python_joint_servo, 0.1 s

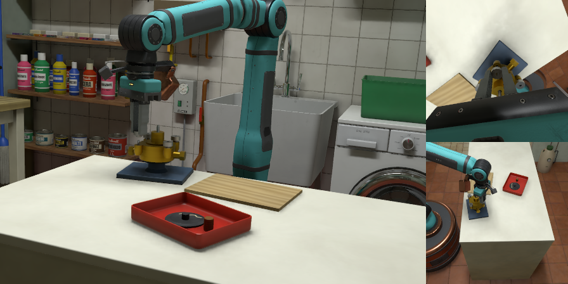R joints 3 -7 109 0 78 -167, 576 -29 121, 0 0 -100, -28 -96 0, 21. Camera 1495 763 351, -83 -52 -21, -54 84 6
arm.servo_j([0.058, -0.128, 1.907, 0.002, 1.365, -2.913])
arm.gripper.move(0.021)

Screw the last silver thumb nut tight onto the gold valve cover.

arm.servo_j([0.059, -0.128, 1.910, 0.002, 1.361, -2.913])
arm.gripper.move(0.000)
